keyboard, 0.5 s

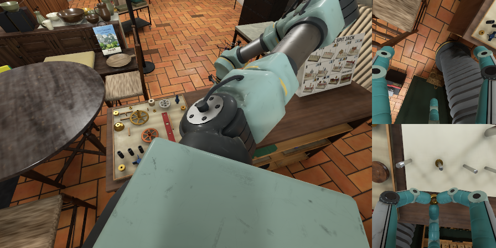R 155 554 520, 0 100 0, 100 0 -8, 12, tips 0 -15 132, 13 6 131, -12 7 132. L -458 278 21, 0 100 0, 32 0 95, 142, tips 0 82 147, 71 -41 147, -71 -41 147. Base. Head -71 53. Camera 653, 0 80 60, 100 0 0

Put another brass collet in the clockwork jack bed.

R> d36 r6 w53 e1 x12
